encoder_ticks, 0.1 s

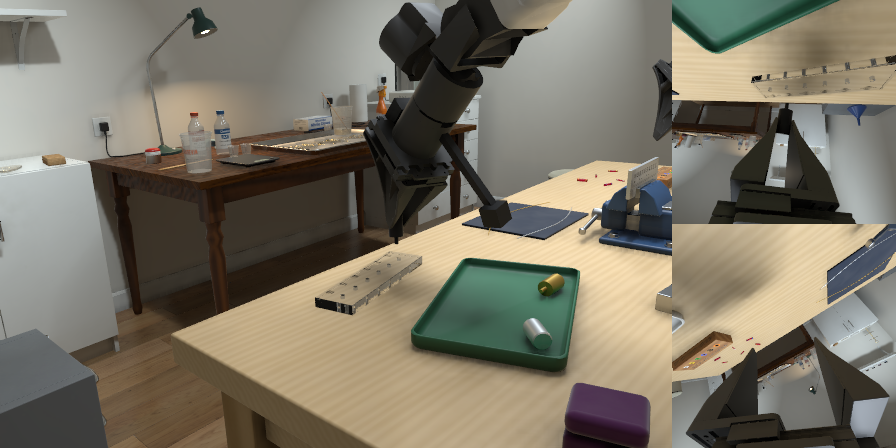R joints -10 -41 141 36 79 14, 296 -300 967, 70 6 -71, 23 93 30, 75. L joints 9 3 118 18 88 -7, 456 238 928, 64 -13 -76, 26 96 6, 17. Camera 42 768 1115, 68 -68 -27, -72 -69 -5
1930,1579,3655,2461,2951,2212,75,2151,2085,3392,2253,3055,1972,17

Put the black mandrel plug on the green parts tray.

1930,1579,3655,2461,2951,2212,75,2176,2092,3331,2404,3093,1912,16
